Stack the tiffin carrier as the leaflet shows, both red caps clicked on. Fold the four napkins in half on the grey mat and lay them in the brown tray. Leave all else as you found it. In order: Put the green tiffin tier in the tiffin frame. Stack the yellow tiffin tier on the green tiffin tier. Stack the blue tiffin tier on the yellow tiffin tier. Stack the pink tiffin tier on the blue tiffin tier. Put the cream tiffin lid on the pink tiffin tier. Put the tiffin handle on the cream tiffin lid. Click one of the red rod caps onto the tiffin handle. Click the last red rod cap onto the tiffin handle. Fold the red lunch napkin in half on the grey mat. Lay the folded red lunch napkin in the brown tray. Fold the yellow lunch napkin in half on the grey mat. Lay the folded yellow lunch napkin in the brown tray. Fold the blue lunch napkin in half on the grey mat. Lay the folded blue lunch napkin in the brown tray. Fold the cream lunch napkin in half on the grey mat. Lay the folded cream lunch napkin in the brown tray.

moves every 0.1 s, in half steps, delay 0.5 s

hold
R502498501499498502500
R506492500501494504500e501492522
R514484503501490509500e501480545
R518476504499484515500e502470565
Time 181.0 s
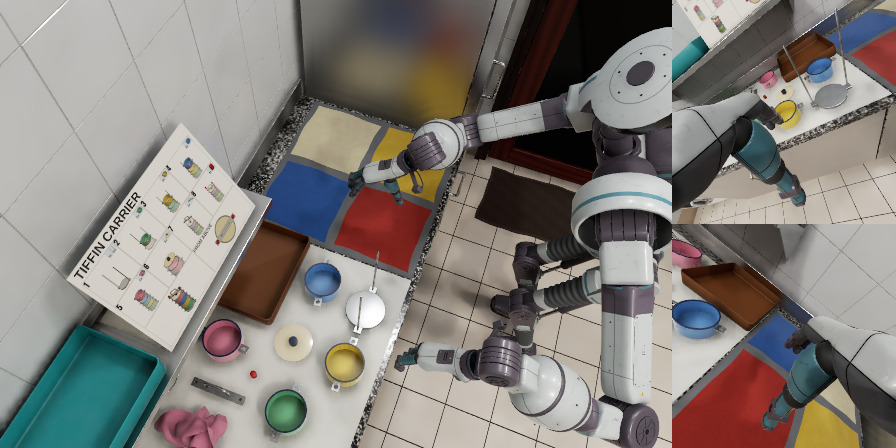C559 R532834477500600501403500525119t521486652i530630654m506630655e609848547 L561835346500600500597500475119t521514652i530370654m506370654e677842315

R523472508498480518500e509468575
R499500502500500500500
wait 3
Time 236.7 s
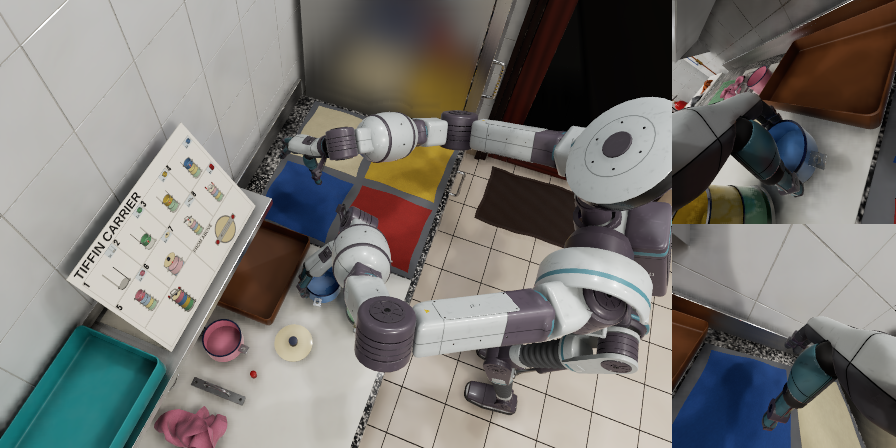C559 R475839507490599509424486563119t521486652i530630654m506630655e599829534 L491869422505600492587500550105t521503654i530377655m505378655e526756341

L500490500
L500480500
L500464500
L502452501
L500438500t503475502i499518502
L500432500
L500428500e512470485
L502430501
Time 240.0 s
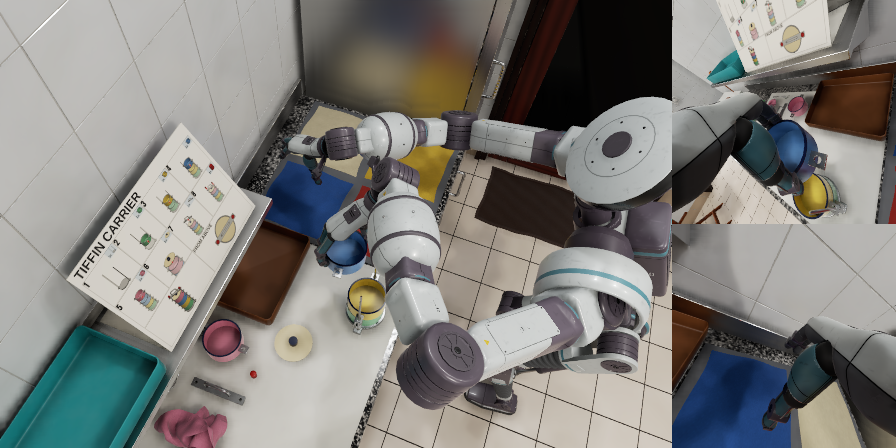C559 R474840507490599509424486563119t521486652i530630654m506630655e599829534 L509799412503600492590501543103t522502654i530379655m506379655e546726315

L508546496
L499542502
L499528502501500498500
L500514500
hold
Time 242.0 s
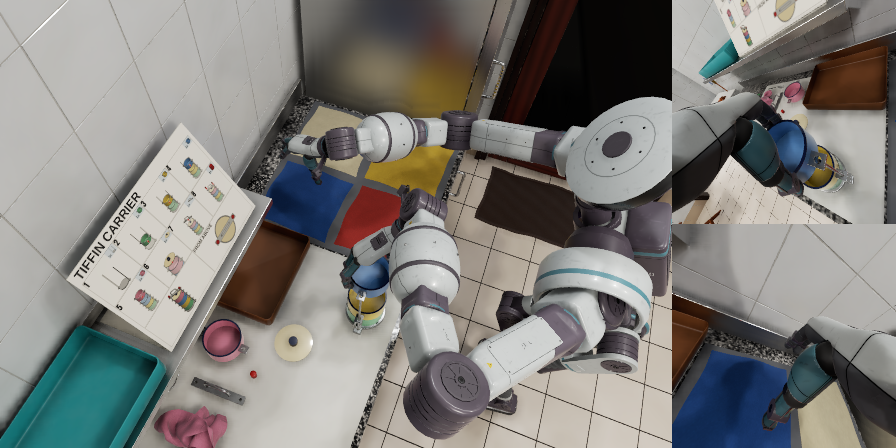C559 R475840507490599509424486563119t521486652i530630654m506630655e599829534 L523814404503600492593500536103t522503654i530379655m506380655e548732306

L500508500
L500508500
L500506500
hold
L500500500
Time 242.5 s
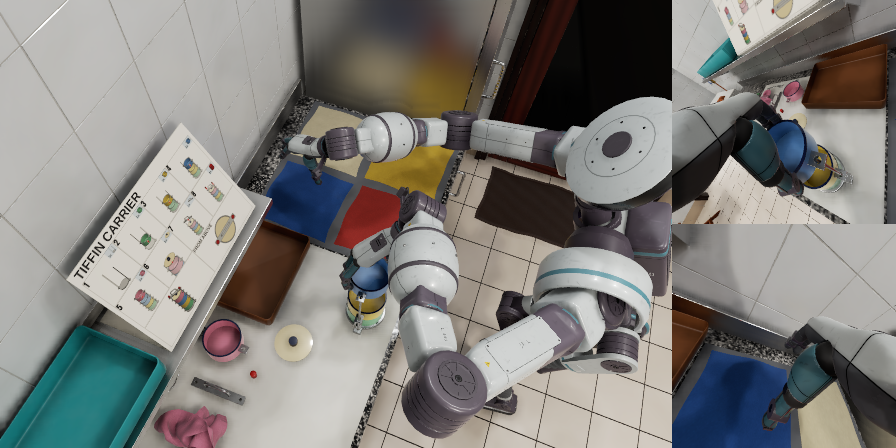C559 R475840507490599509424486563119t521486652i530630654m506630655e599829534 L523816404503600492593500536103t522503654i530379655m506380655e547733306

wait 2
L500502500
L501506498e496512499
L501510498e496512499
L501512498
L500510500
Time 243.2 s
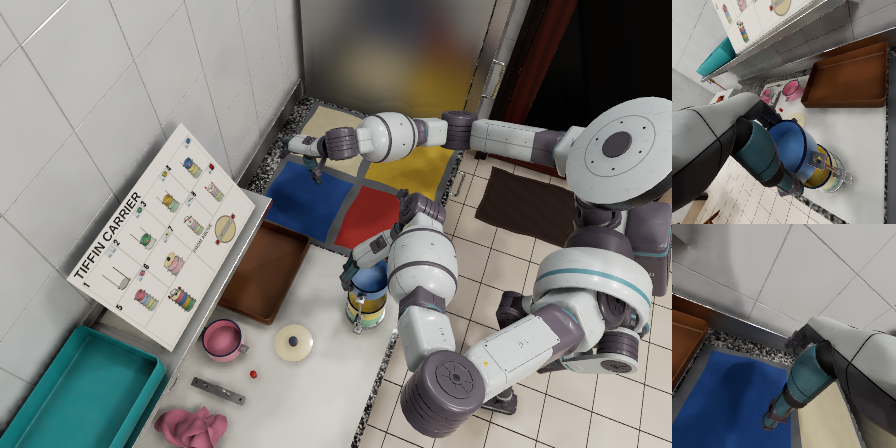C559 R475839507490599509424486563119t521486652i530630654m506630655e599829534 L523818404503600492593500536103t522503654i530379655m506380655e547734307

L502510501
L502510501
L500512500
L498512499
L500512500
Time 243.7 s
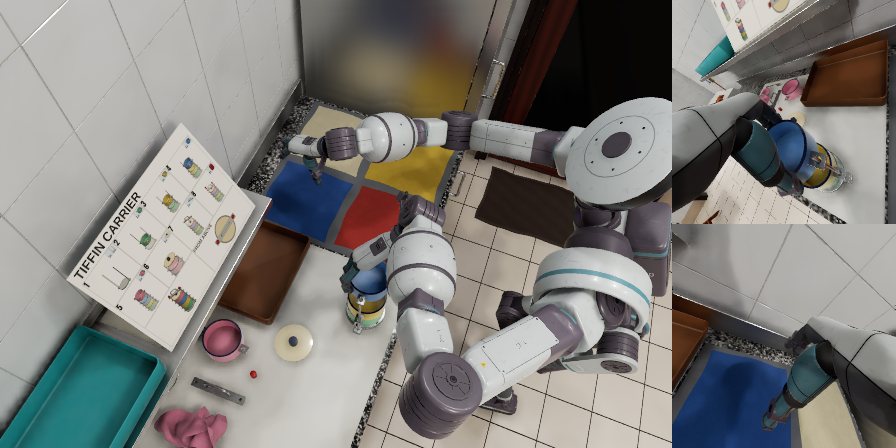C559 R475840507490599509424486563119t521486652i530630654m506630655e599829534 L523820403503600492593500536103t522503654i530379655m506380655e546735307

L500510500
L500510500
L500512500
L502512501
L500512500
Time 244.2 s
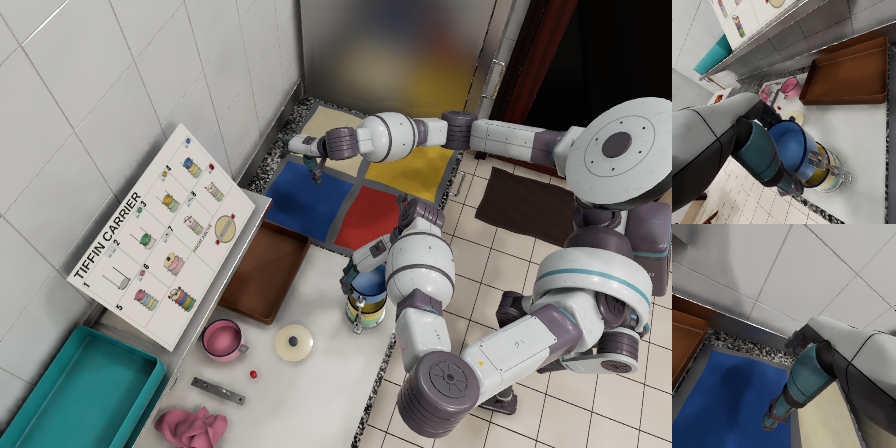C559 R475840507490599509424486563119t521486652i530630654m506630655e598829534 L523823403503600492593500536103t522503654i530379655m506380655e545736307

L500510500
L500512500
L500512500
L500512500
L500510500
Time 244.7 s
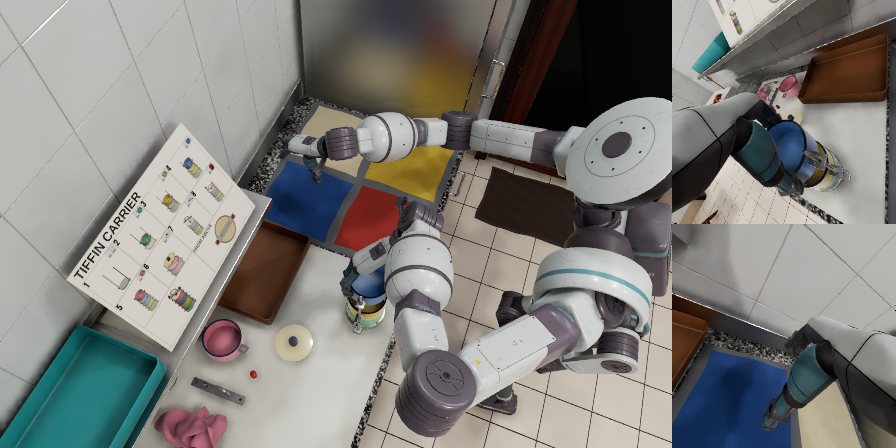C559 R475840507490599509424486563119t521486652i530630654m506630655e598829534 L524826403503600492593500536103t522503654i530379655m506380655e544737308

L500510500
L500510500
L500512500
L500512500
L500512500
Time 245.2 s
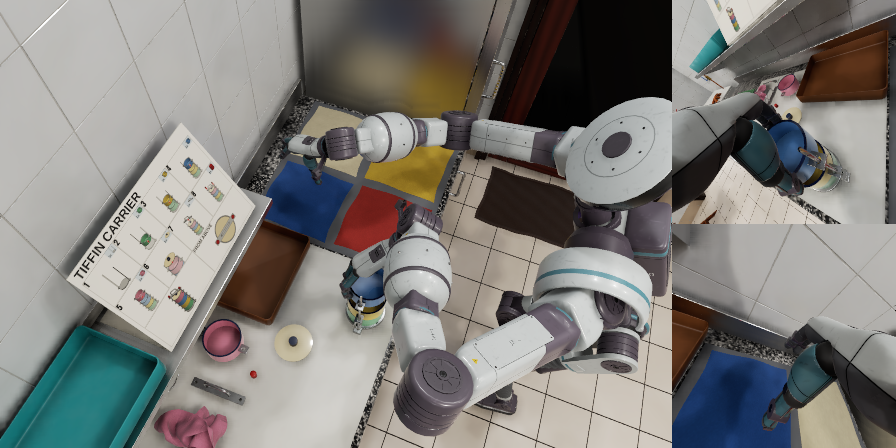C559 R475840507490599509424486563119t521486652i530630654m506630655e598829534 L523830403503600492593500536103t522503654i530379655m506380655e543738309

L500510500e496510501
L501510498e496512499
L501512498
L500512500
L500512500
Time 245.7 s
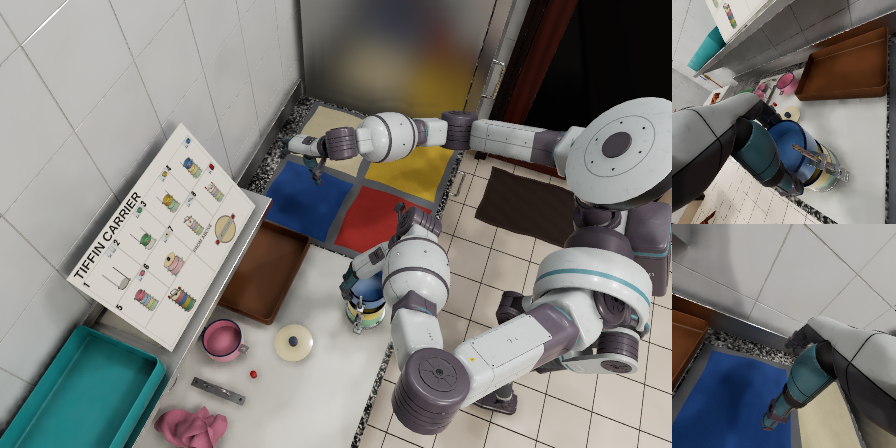C559 R475840507490599509424486563119t521486652i530630654m506630655e598829534 L523833403503600492593500536103t522503654i530379655m506380655e543740309

L500510500
L502512501
L502512501
L500512500
L500510500
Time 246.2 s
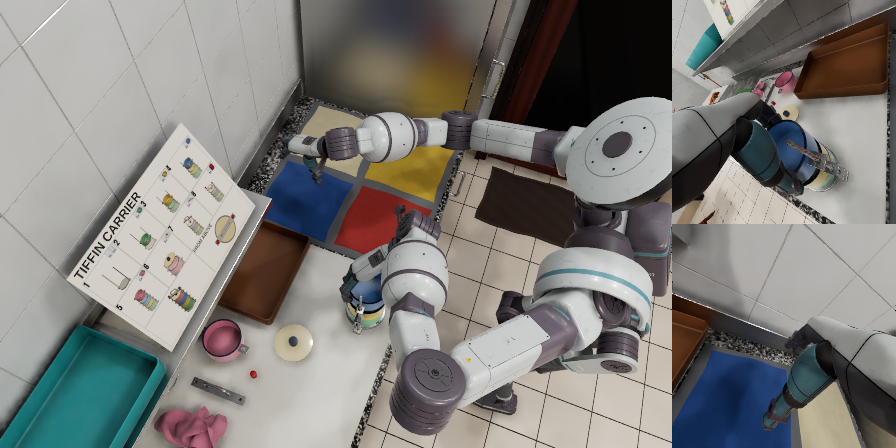C559 R475840507490599509424486563119t521486652i530630654m506630655e599829534 L523836403503600492593500536103t522503654i530379655m506380655e542742310

L500510500
L500512500
L500512500
L500510500
L500498500
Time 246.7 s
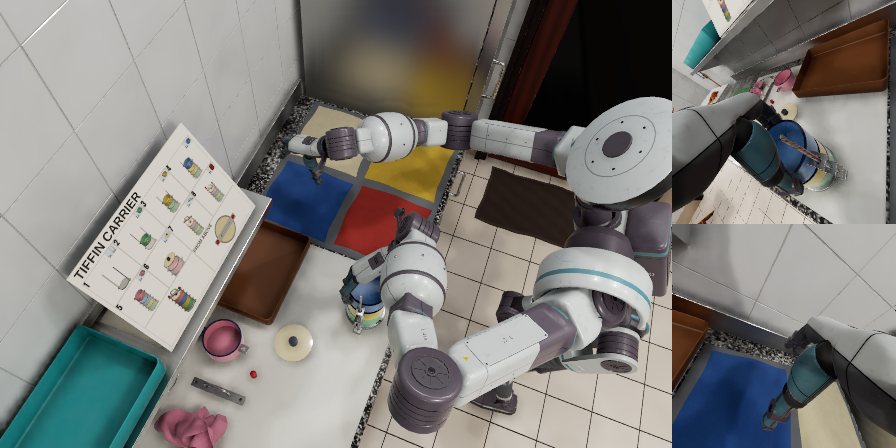C559 R475840507490599509424486563119t521486652i530630654m506630655e599829534 L523839403503600492593500536103t522503654i530379655m506380655e541743311

hold
hold
hold
hold
hold
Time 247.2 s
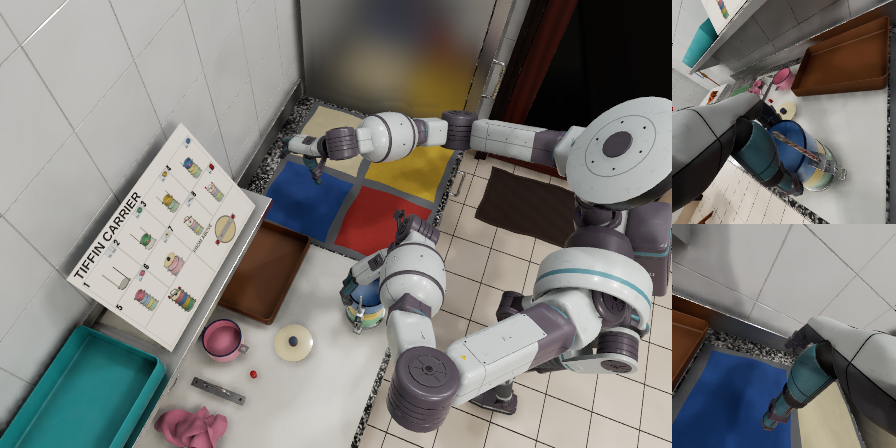C559 R475839507490599509424486563119t521486652i530630654m506630655e599829534 L524841403503600492593500536103t521503654i530379655m505380655e540744311

L500500500t501480502i500514502m499504500
L500502500t500492501i500506501m500502500
Lt500501500i500500501m500499500
Li500499500
Lm500499500
Lt500500501i500501500m500499500
Lt500501500i500499500m500497500
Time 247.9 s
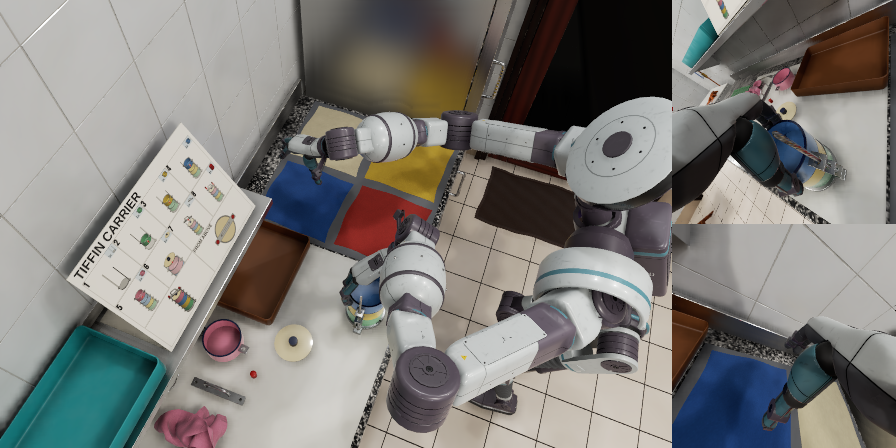C559 R475839507490599509424486563119t521486652i530630654m506630655e599829534 L524841403503600492593500536103t521503654i530379655m505380655e540744311

Lt500505499i500495499m500494500
Lt501508498i500494499m500492500
Li500494498
Lt500504499i500498499
hold
Lt500499500
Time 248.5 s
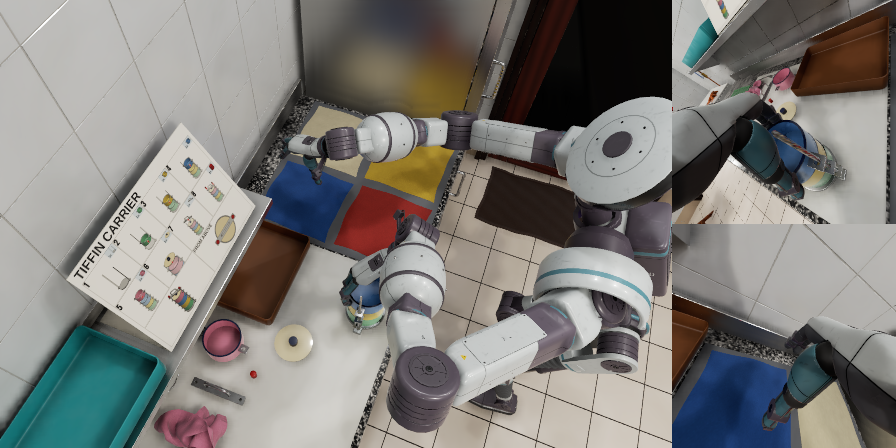C559 R475840507490599509424486563119t521486652i530630654m506630655e599829534 L524841403503600492593500536110t521507654i530376655m505377655e540744311

Li500497499
Li500496498
Li500495498
hold
Li499495498
hold
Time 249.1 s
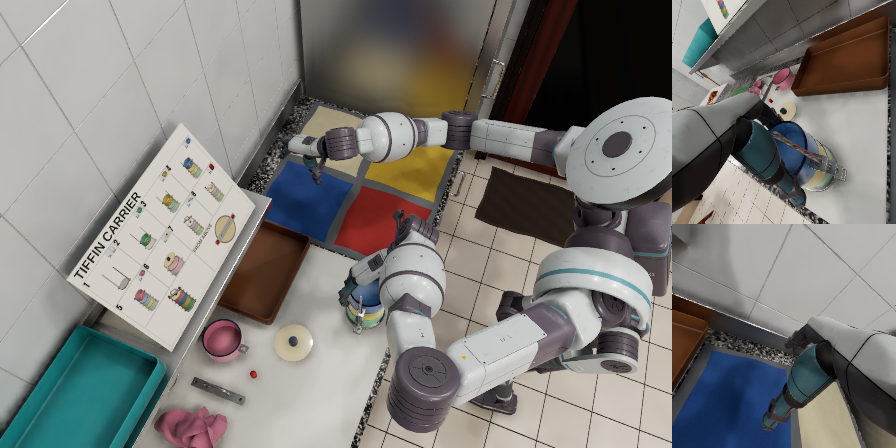C559 R474840507490599509424486563119t521486652i530630654m506630655e599829534 L523841403503600492593500536119t521514652i530373655m505370655e540744311

Li500495498
Li500495498
hold
hold
Li500498499
Li501499500
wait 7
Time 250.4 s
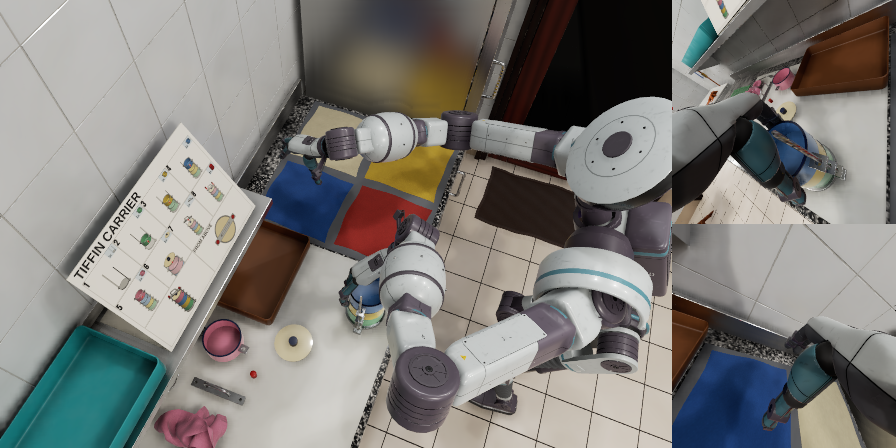C559 R475839507490599509424486563119t521486652i530630654m506630655e599829534 L524841403503600492593500536119t522514652i530372654m505370655e540744311

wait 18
L500490500
L500476500
L500456500
L502444501
L502430501
L501422498e522474480
L501418498
L500418500
L498418499
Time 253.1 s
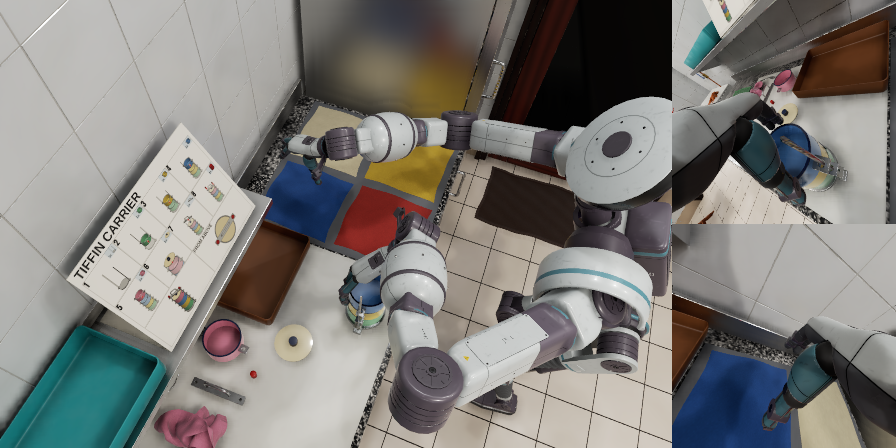C559 R474840507490599509424486563119t521486652i530630654m506630655e599829534 L523837403503600492593500536119t522514652i530371654m505370655e541741310

L493422495e523476483
L473446482502500501500e522500468
L448472467502502501500e522518455
L431492454504502501500e523534449
L428500453504502501500
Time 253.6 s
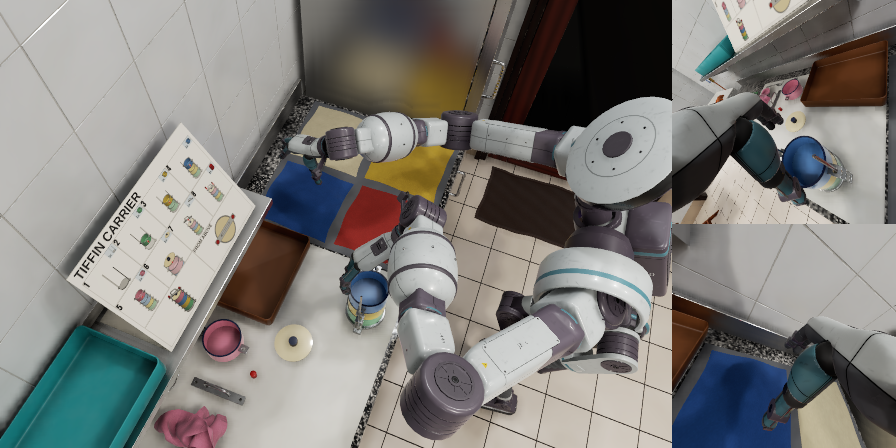C559 R475839507490599509424486563119t521486652i530630654m506630655e599829534 L524817403503600492593500536119t522514652i530371654m505370655e547734306

L430502454
L431498456503502503500
L433498457505502504500
L431500456
L430502454503500503500
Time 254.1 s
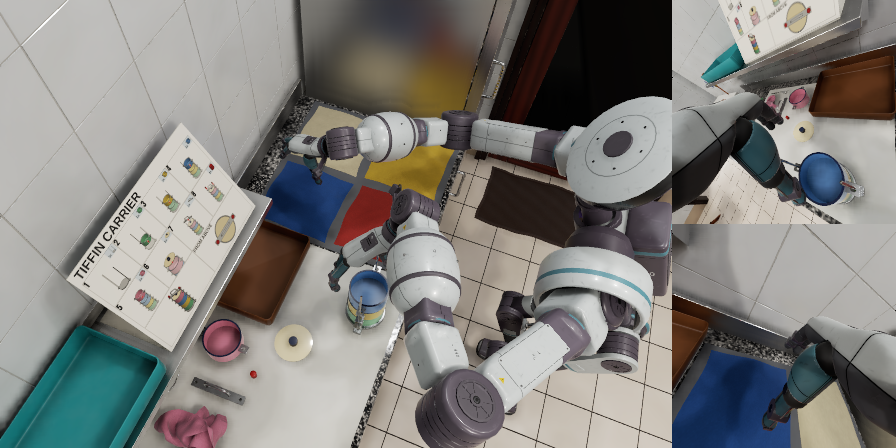C559 R475839507489599509424486563119t521486652i530630654m506630655e599829534 L515805398503600493594500535119t522514652i530371654m505370655e553734297

L429502455503502503500e515530471
L431508456506502502500e511536476
L431516461506502502500
L434528466505500504500
L436540471504502506500
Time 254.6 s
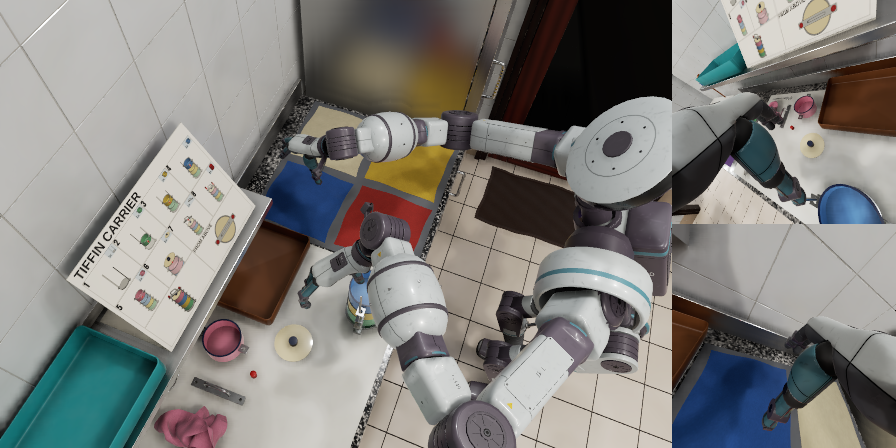C559 R475839507489599509424486563119t521486652i530630654m506630655e599829534 L497805386502600496594500534119t522514652i530371654m505370655e558742287

L442552477504502506500
L447560481505500504500
L452566487505500504500
L455568490505500504500
L456570493505502504500
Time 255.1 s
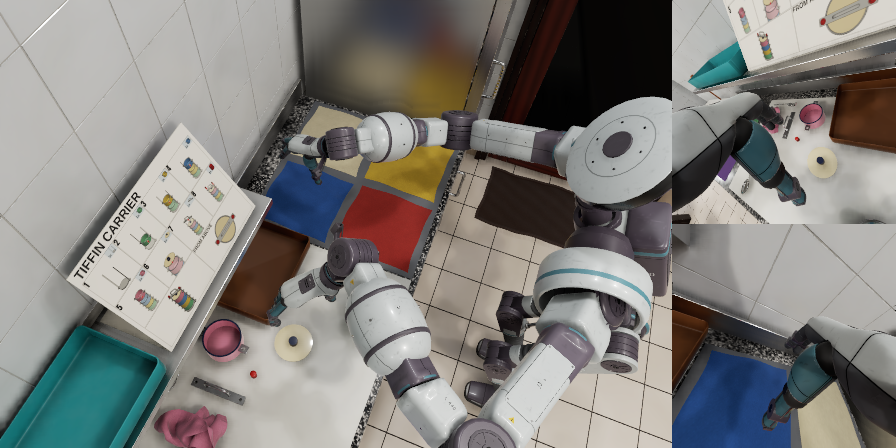C559 R475839507489599509424486563119t521486652i530630654m506630655e599828534 L480808375500600500594500533119t522514652i530371654m505370655e561748282

L456570493505502504500e487524506
L456570493506500506500e487526506
L456570493506500506500e483526511
L456570493507500505500
L453568496507502505500
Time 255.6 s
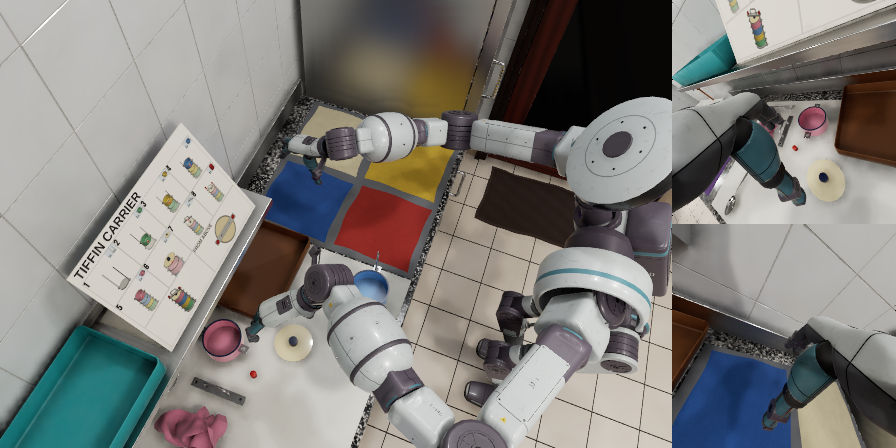C559 R475839507490599509424486563119t521486652i530630654m506630655e599829534 L466823370498600504595501532119t522514652i530371654m505370655e559753282

L447564500
L440556508505500504500
L435548515503500503500
L431540522
L428528529
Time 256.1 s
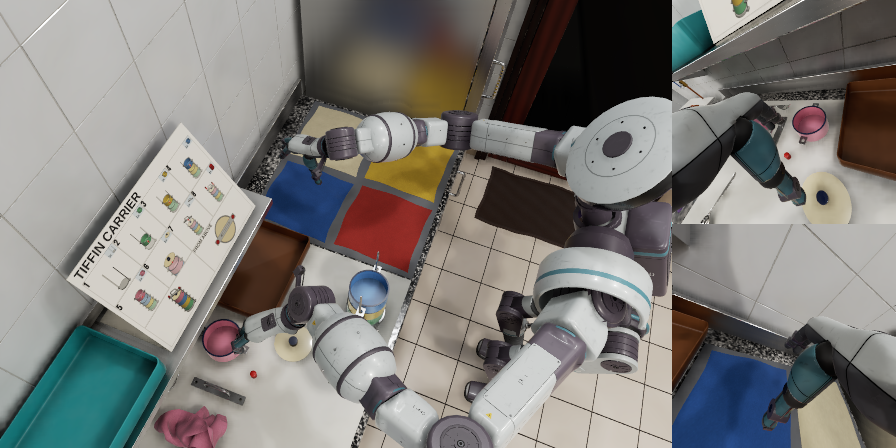C559 R474839507489599509424486563119t521486652i530630654m506630655e599828534 L455841368495600508595502531119t522514652i530371654m505370655e555758285

L427520533
L434514531e461510561
L441512528e468512554
L456510522e474512544
L468500518
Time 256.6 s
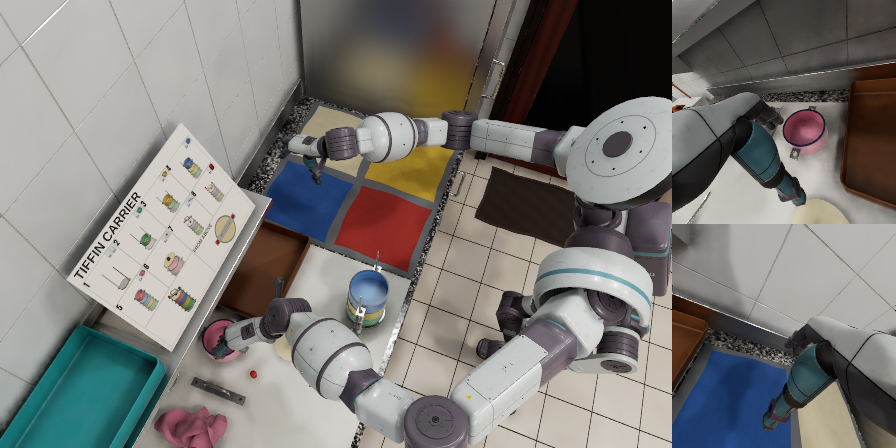C559 R475839507490599509424486563119t521486652i530630654m506630655e599828534 L439854370493599511595503530119t522514652i530371654m505370655e546760295

L487508508
hold
L499498502
hold
hold
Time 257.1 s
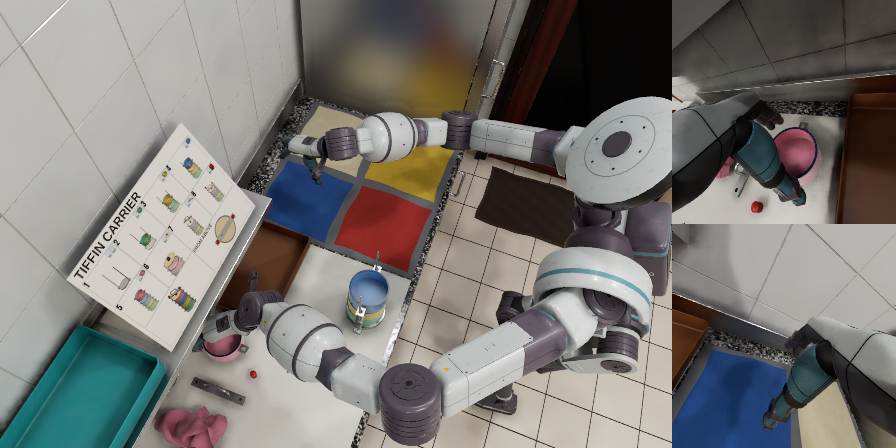C559 R474839507489599509424486563119t521486652i530630654m506630655e599828534 L423857376493599511595503531119t522514652i530371654m505370655e536762310

hold
hold
hold
hold
hold
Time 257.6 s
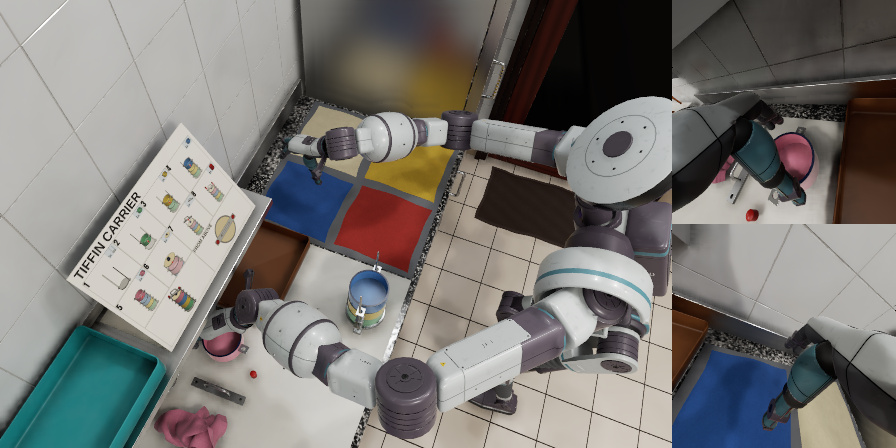C559 R475839507490599509424486563119t521486652i530630654m506630655e599828534 L421858377493599511595504531119t522514652i530371654m505370655e535763312

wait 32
L500504500
L501510498
L501516498
L501522498
L501526498
L501530498
L499528497
L500524500
L500518500
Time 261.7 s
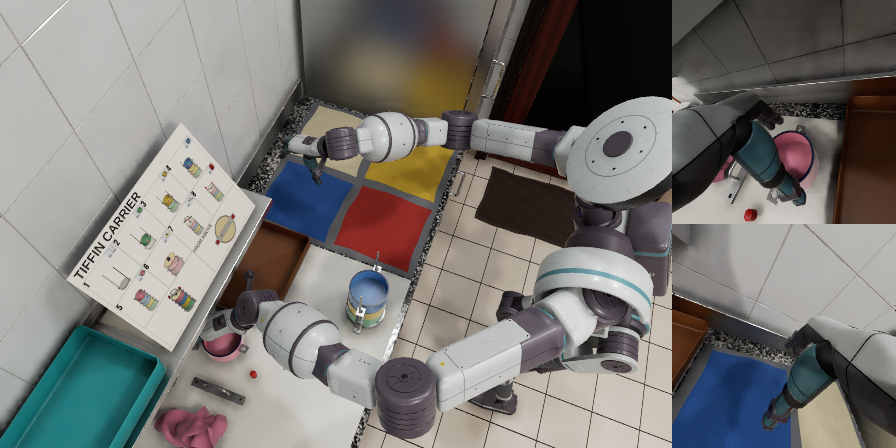C559 R475839507490599509424486563119t521486652i530630654m506630655e599828534 L421860377492599511595504531119t522514652i530371654m505370655e535763312

L500514500
hold
hold
hold
hold
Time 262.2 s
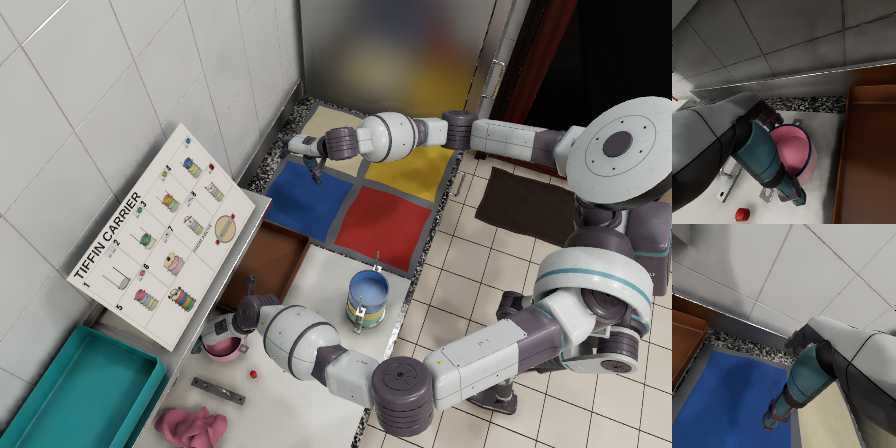C559 R475840507490599509424486563119t521486652i530630654m506630655e599828534 L421867377493599511595504531119t522514652i530371654m505370655e534766313

Lt500493502i500502501m501501500
Lt500490502i500505501m501504500
Lt500490502i500508501m500508500
Li500509500m500510499
Lt499501500i499500500m500511500
Lt500493501i499502501m500498500
Lt500481502i499508502m500499500
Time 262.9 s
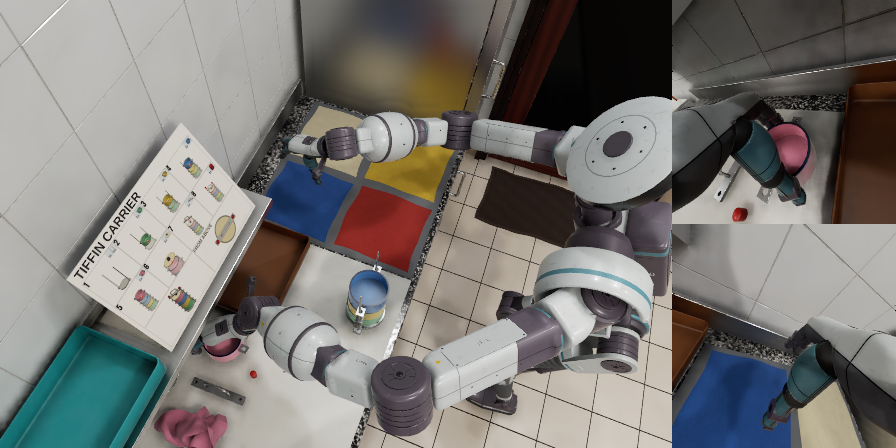C559 R475839507490599509424486563119t521486652i530630654m506630655e599828534 L421868377492599511595504531119t522513652i530371654m505370655e534767314

Lt501470502i500517503m500502501
Lt501474502m500506501
Lt501474501i500519502m500509500
hold
Li499519502m500508500
